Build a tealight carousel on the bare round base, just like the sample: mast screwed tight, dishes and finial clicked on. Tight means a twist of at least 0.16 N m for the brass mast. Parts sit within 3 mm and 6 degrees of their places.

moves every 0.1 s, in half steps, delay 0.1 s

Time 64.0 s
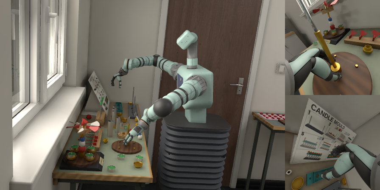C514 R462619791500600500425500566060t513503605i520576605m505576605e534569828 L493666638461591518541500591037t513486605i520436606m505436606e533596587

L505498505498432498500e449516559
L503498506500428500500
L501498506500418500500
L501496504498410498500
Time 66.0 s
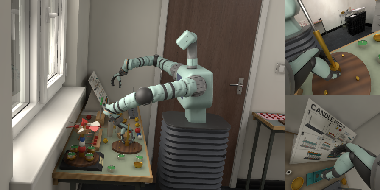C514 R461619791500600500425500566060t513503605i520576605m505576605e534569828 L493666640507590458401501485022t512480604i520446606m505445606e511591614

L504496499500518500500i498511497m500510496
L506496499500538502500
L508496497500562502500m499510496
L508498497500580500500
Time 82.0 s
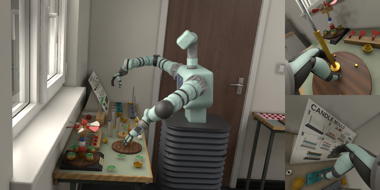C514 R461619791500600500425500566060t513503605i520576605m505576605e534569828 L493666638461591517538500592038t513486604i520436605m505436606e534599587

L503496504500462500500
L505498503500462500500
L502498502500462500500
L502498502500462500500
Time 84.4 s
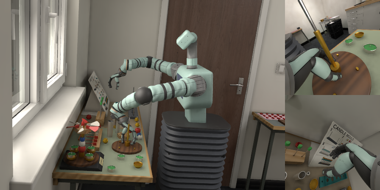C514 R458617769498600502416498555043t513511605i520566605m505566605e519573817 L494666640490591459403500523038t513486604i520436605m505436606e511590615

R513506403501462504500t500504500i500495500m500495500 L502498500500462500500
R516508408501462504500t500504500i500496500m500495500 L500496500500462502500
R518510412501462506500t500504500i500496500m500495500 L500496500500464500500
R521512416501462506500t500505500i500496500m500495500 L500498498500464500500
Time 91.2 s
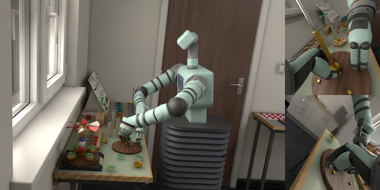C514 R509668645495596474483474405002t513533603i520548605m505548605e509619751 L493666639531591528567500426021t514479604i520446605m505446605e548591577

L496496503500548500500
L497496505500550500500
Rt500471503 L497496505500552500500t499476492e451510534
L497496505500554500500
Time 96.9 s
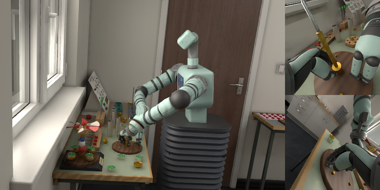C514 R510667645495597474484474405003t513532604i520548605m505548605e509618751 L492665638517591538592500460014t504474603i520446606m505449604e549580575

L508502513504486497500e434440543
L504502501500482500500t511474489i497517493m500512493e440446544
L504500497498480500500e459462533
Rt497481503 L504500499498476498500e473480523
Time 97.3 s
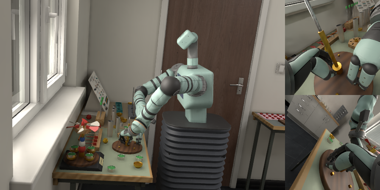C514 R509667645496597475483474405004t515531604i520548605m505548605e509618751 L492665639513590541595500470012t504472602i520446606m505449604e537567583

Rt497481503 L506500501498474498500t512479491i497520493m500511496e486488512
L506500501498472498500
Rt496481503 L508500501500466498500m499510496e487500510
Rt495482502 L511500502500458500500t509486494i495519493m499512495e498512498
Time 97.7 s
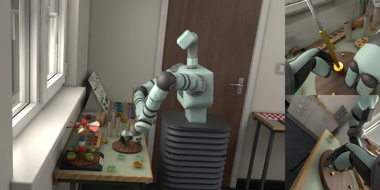C514 R510667645496597474483474405004t515531605i520548605m505548605e509618751 L492666638503591542600500492000t506458598i522449605m505452603e533563586

Rt495482502 L511500502500452500500m499513494e501520494
L511500502500448498500t509487494m500514494e496526499
Rt494482503 L511498502500446498500t508486493i491516493m499516493e490530504
L511498504498444498500e482534511
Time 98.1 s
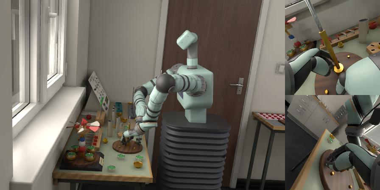C514 R510667645496597474483474405003t515532604i520548605m505548605e508618751 L492666638487590541596500529000t508456598i525454605m504452605e533567586

Rt493482503 L511500504500444500500i492515494e476538516
Rt493482502 L509500507500446500500t506487492i493515493m495517491e473540521
L508500509500446498500t506487492i494515493e489560508
Rt493482502 L508500509500446500500i495515493e508584497
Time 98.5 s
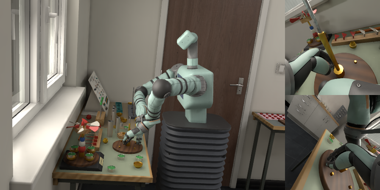C514 R510667645496597474483474405003t514532605i520548605m505548605e508618751 L493665638473590533578501563000t510454598i521456605m509451606e528575589

Rt492482502 L509500507500448500500i493512494m496519490e505580503
L509500507500450498500i494512494e493562517
Rt492483502 L507502507500452498500i496513494e484550525
L505502507500454500500t505488493e480542529
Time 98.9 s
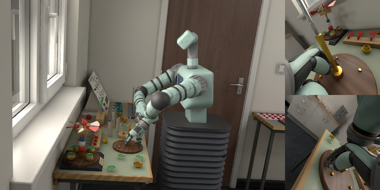C514 R510667645496597474483474405003t514532604i520548605m505548605e509618751 L493665638462591517541500591000t511453597i521459604m506450607e529590589

L503504508498464502500e480532529
Rt491480503 Li496515493m498520489
Rt491479503 L503506504496494501500
hold
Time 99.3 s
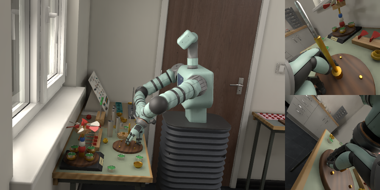C514 R510668646496596473483473405000t514535603i520548605m505548605e509619752 L494665638459591509519498598000t510452597i519458605m506451607e528595592

Rt491478503 Lt506488493i496515492
Rt491477502 L501506504496500503500
hold
Rt491476502
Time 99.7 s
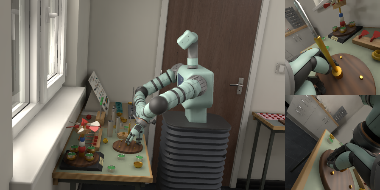C514 R510668646496596473483473405000t513535603i520548605m505548605e509619752 L494665638460591509518498598000t510451597i520459605m504451607e527596592

L503500504
L507492503494504503500
L510482498496508503500e505498493
L511476494498510502500e519500481
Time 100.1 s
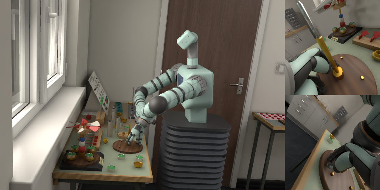C514 R510668645496596474483473405003t513532603i520548605m505548605e509619751 L494664638459591509519499598000t513450597i520460604m504456605e527595592

L509476491498510500500t503490494i496511495e523498478
Rt493478504 L505486493498506500500i497510495m500512493
L500496498
Rt494478504 Lt503489493
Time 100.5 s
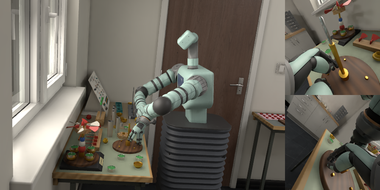C514 R510668645496596474483474405003t511532603i520548605m505548605e509619751 L497660636459591510524500597000t513451597i519462604m504459604e531595588

Rt495478503
Lt502496499i499506496m500508496
R500498500500500500500t496477503 Lt500503503i501502497m500504498
Lt499511506i501497499m500500501
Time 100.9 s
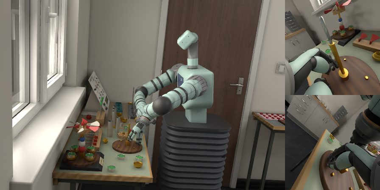C514 R510667645496597474483474405002t511533604i520548605m505548605e509619751 L496660636459591510525500597000t513451598i520464603m504459604e531595588

Rt498480501 Lt498513507i501495501m500499501
R501506506t499484500
Rt500486500 Lt498511505i501498501
R501502504t500487501 L502494502500502500500t497510504m500501500
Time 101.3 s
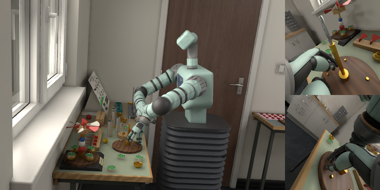C514 R510666644496596474484474405009t510526605i520548605m505548605e508618750 L496660636459591510524500597000t513453602i521460603m504458605e531594588

R502488502t501489501 L504488497502506500500t497510503i501499500
R506478497t501491501 L507482493502508500500e525494478
Rt502504500 L508478489502510498500t496511503i502497501m501500500e532494475
Rt502512499 L510476486502510498500t496512503i502499500e536494472
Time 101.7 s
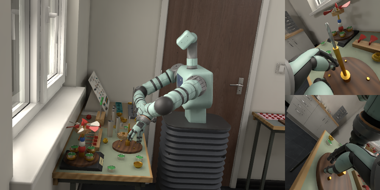C514 R510664644496596474484474405019t510516606i520548605m505548605e508618750 L497658635460591513529499596000t513454602i521460603m504458606e534593586

Rt502513498 L511480482500510500500t496518504i503493502m501493501e542496471
Rt501509498 L510488476500514500500t496527504i502482502m500483501e550496472
L511502468500522500500t496530503i501477501m500481501e563490465
L512516464500528502500t499520500i499482500m500483499
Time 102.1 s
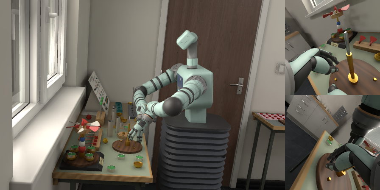C514 R510664644496596474484474405006t512529605i520548605m505548605e508617750 L498655631462591517537498593002t512467605i524453604m505452606e544591579

R502496502t500501500 L515522465500532502500i498491500m500491499
R502494502 L513522468498534500500t501504499i498497500
R501490504 L511522470498536500500e546462482
R501488504498502500500 L512520472500536502500t501500500i498500501e541460487
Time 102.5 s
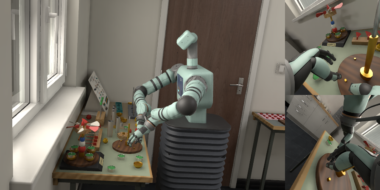C514 R510663644496596474483474405004t512531605i520548605m505548605e508617750 L501660622468591526561499579038t511486605i522435604m505436606e558587572

R503492508500508500500 L512516474502536500500
R506498509500514500500 L511510478500536500500
R505498507500514500500 L506492489500538500500t501500500e518458497
R503498506500510500500e506512497 L500476500500538500500t501499499i499501500e503448504
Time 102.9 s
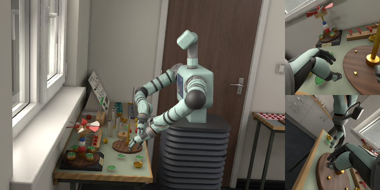C514 R511662645494596474477473406004t512531605i520548605m505548605e510620751 L504664616476591534580499560038t511486605i521435605m505436606e567578570

R501498504500506500500e504506499 L493470509500536500500e493450507
L490470514500536500500e489452508
L490470516502536500500e487460510
R502498502 L491472518502536500500e484462511
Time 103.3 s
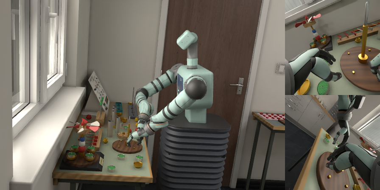C514 R511663645493597475473474407004t512531605i520548605m505548605e511622751 L502658618486591539594499535037t512485604i520436605m505436606e566567571

R502504502 L491474518500534500500e482468511
R502510502 L489474520500536500500e483472509
R503512504 L487474520500536500500e481478509
R503512504 L487474520500536500500e479480509
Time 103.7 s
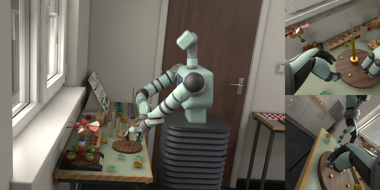C514 R511664645493596475473474407004t512531605i520548605m505548605e511623751 L500653622496591542599499511037t512485604i520436605m505436606e563560573

R502512502 L487476522500536500500e477486510
R502510502 L486478525500536500500
L482480525500536502500
R500500502 L482482527500536502500e475508506
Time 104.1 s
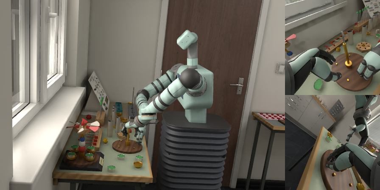C514 R511667645493596475473474407004t512531604i520548605m505548605e512624752 L497648627509591541598499479037t512485604i520436605m505436606e559556575

L480486529500534500500e474516504
L480494529500534500500e468526505
L480504529500536500500e462534506
L482512529500536500500e461542506
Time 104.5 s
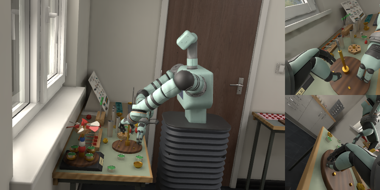C514 R511667645493596475473474407003t512532604i520548605m505548605e512624752 L492647633520591537588499453037t512485604i520436605m505436606e552559576

L486522527500534500500
Rt501498501 L492530526500534502500
Rt501497501 L498534523502532502500e471550509
L505534517502526500500e477554508
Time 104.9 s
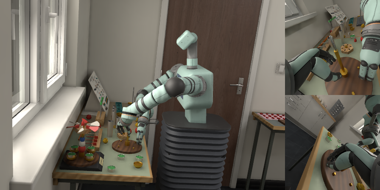C514 R511667645493596475473474407002t512533604i520548605m505548605e512624751 L490653638529591530572500431037t512485604i520436605m505436606e544568579

L508528513500518500500e485538507
Rt501496501 L508520509498512502500e492526503
L509518509e494522503
L509518509500500500500e500520500
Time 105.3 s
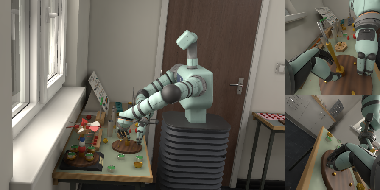C514 R511667645493596475473474407002t512533604i520548605m505548605e512624751 L491660640533591526563500422037t512485604i520436605m505436606e540577580

Rt501495501 L509516507e500520500
L509518507e500520500
L509518509e502520500
L507512507
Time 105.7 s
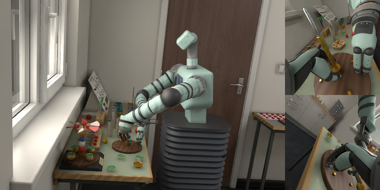C514 R511667645493596475473474407003t512532604i520548605m505548605e512624751 L493664641533591527563500423037t512485604i520436605m505436606e541581580

Rt501495501
hold
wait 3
L503496504
Rt502496502
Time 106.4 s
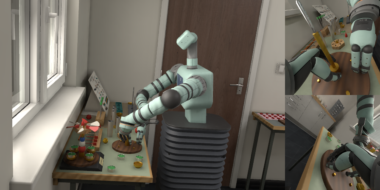C514 R511667645493596475473474407004t512531604i520548605m505548605e512624751 L493666642533591527563500423037t512485604i520436605m505436606e541583580

L503496504
hold
Rt502496501
hold
R502504502 L500498500
R502506502t502495501
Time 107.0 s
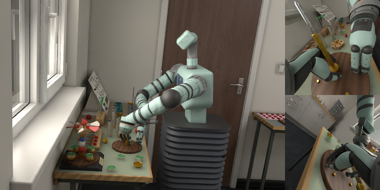C514 R511667645493596475473474407003t513531605i520548605m505548605e512624751 L493666642533591527563500423037t512485604i520436605m505436606e541582580

R502508502 L498498498e502512500
R502512502 L497498496e508516497
R502514502
R502516500t502491502
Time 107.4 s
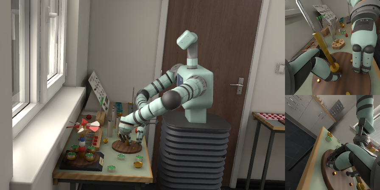C514 R511667645493596474473474407001t513534604i520548605m505548605e512624751 L493666642533591527563500423037t512485604i520436605m505436606e542584579

hold
Rt502488503
Rt502487503
Rt501485504
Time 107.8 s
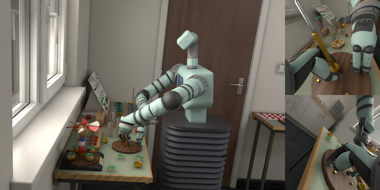C514 R511668646493596474473473407000t513536603i520548605m505548605e512624751 L493666642533591527563500423037t512485604i520436605m505436606e542585579

Rt501484504
Rt501483504
Rt501482504 Lt501497500i500504500m501505499
Rt501481504 Lt501496500i500505500m501506499
Rt501480504 Li500505500
Lt500500501i500505500m500505500
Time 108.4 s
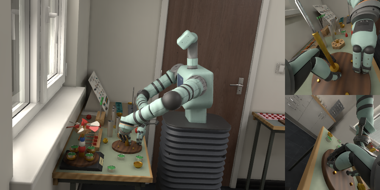C514 R511668645493596474473473407000t513536603i520548605m505548605e513624751 L493666641533591527563500423033t512484604i520438605m505438605e542585579

Rt501479505 Lt500502500i500505500m500504500
Rt501478505 Li500505500m500504500
Rt501478504 Li500505500m500505500
R501516504t501477503 Li500505500
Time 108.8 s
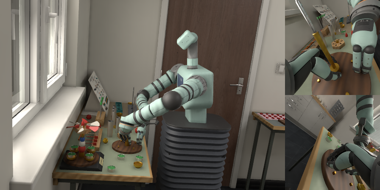C514 R511668645493596474473473407000t513535603i520548605m505548605e512624751 L493666641533591527563500423027t513484605i520444605m506444605e542585579

Rt501476503 Li500506500m500499500
Rt500476503 Lt500498500i500501499m500501499
Lt501488498i499505498m499506498
Rt499476504 Lt501480496i498509497m499510497
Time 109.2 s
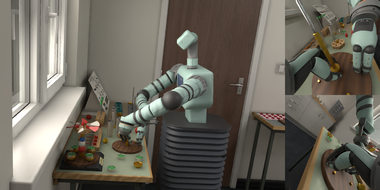C514 R511668645493596474473473407001t514534603i520548605m505548605e512624751 L493666642533591527563500423025t513484604i520449606m506446605e542585579

Rt499475504 Li498509497e502508500
Lt501482496i498510497m500509497
Rt499475503 Lt501481495m500509496
hold
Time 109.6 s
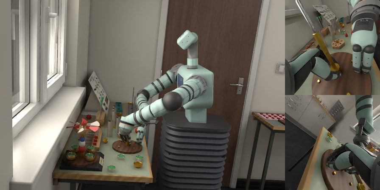C514 R511667645493596474473473407002t514533604i520548605m505548605e512624751 L493666642533591527563500423021t513482604i520449606m506448605e542585579

hold
Rt499475503 Lt500478494i499511496m499510496
L500498500500504500500t501476493i498512495m499511495
Rt498475503 L498498500500514500500t500478494i498511496m499510496
L498498502500526500500t500476493i498512495m499511495e485520510
L498498502500540500500t500474492i498513495m500512495e479532518
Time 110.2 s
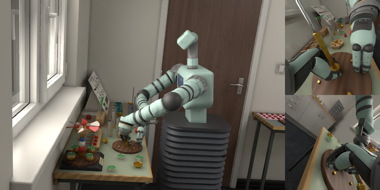C514 R511667645493596474473473407002t514533604i520548605m505548605e512624751 L493666642534591525560500420021t514482604i520450605m505448605e541586580

Rt498474503 L499498504500550500500m500511495
L499496504500554500500e463534532
L501496504498556500500t495474491
L501496504498556500500
